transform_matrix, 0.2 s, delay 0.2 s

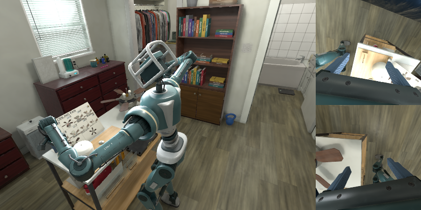R 192 -596 266, 5 9 -100, -98 -18 -6, 101. L 438 412 252, 1 -5 -100, 100 -6 1, 101. Base. Camera -308 814 906, 34 -80 -49, -93 -38 -4
right matrix: 0.186 -0.981 0.047 0.192 -0.980 -0.181 0.087 -0.596 -0.077 -0.063 -0.995 0.266; gripper: 0.101
left matrix: 0.057 0.998 0.008 0.438 0.997 -0.057 -0.046 0.412 -0.046 0.010 -0.999 0.252; gripper: 0.101
base: 0.000 0.000 0.000

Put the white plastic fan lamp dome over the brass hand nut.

right matrix: 0.470 -0.879 0.082 0.233 -0.877 -0.455 0.153 -0.510 -0.097 -0.144 -0.985 0.246
left matrix: 0.051 0.999 0.010 0.455 0.990 -0.049 -0.129 0.396 -0.128 0.017 -0.992 0.236
